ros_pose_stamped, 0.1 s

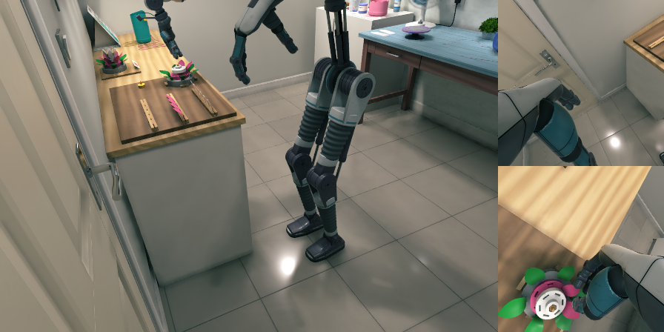R 434 -646 947, -20 69 -70, -25 -73 -64, 16, tips 21 40 153, 34 76 154, 9 76 155. L 418 350 1148, -30 0 -96, -96 0 30, 119, tips 22 14 152, 30 -130 154, 6 -130 154. Base. Camera 780 1089 1398, -30 -77 -56, -91 41 -7
right_pose: {position: {x: 0.4343, y: -0.6464, z: 0.9469}, orientation: {x: -0.919, y: 0.080, z: 0.138, w: 0.361}}
right_gripper: {position: 0.0155}
right_thumb: {thumb_x: 0.0214, thumb_y: 0.0401, thumb_z: 0.1531}
right_index: {index_x: 0.0336, index_y: 0.0759, index_z: 0.1543}
right_middle: {middle_x: 0.0088, middle_y: 0.0763, middle_z: 0.1550}
left_pose: {position: {x: 0.4181, y: 0.3499, z: 1.1482}, orientation: {x: 0.698, y: -0.700, z: -0.105, w: 0.106}}
left_gripper: {position: 0.1190}
left_thumb: {thumb_x: 0.0215, thumb_y: 0.0136, thumb_z: 0.1519}
left_index: {index_x: 0.0299, index_y: -0.1296, index_z: 0.1536}
left_middle: {middle_x: 0.0058, middle_y: -0.1301, middle_z: 0.1545}
base: {forward: 0.0000, left: 0.0000, turn_left: 0.000}

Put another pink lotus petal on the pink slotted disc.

right_pose: {position: {x: 0.4534, y: -0.6080, z: 0.9720}, orientation: {x: -0.920, y: -0.017, z: 0.178, w: 0.350}}
right_gripper: {position: 0.0159}
right_thumb: {thumb_x: 0.0208, thumb_y: 0.0396, thumb_z: 0.1532}
right_index: {index_x: 0.0336, index_y: 0.0763, index_z: 0.1543}
right_middle: {middle_x: 0.0088, middle_y: 0.0755, middle_z: 0.1550}
left_pose: {position: {x: 0.4186, y: 0.3504, z: 1.1478}, orientation: {x: 0.698, y: -0.700, z: -0.105, w: 0.107}}
base: {forward: 0.0000, left: -0.0001, turn_left: 0.000}
